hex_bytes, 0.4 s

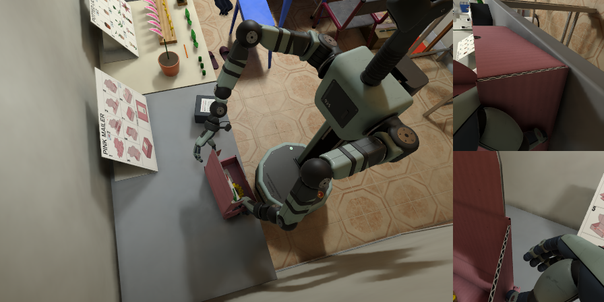R -34 1018 428, 26 76 -59, -91 0 -41, 45, tips 11 16 104, 18 72 105, 4 74 105, -11 77 102. L 96 1139 230, -56 78 -29, 42 -3 -91, 3, tips 13 -26 103, 17 -42 104, 3 -42 104, -10 -43 103. Base. Camera 1161, 4 91 41, 100 -4 0

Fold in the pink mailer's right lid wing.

8FB8249168018C380F8F780382A8067FF7B78008017B48008017B6800800800800800800800FFF800800800800800800800800800800800800800800800
